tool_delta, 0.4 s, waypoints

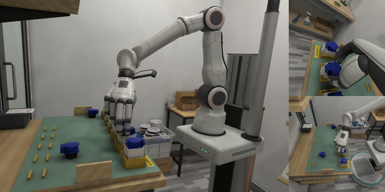R -56 272 735, 1 100 -2, -10 -2 -99, 57, tips 21 27 176, 34 105 178, 9 106 178, -14 57 91, -31 55 84. Base. Camera 380, 1 19 98, 100 -5 0

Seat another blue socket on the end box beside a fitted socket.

R501501497502499500495t500503500i500497500m500496500r500500502l500500500 B500500500
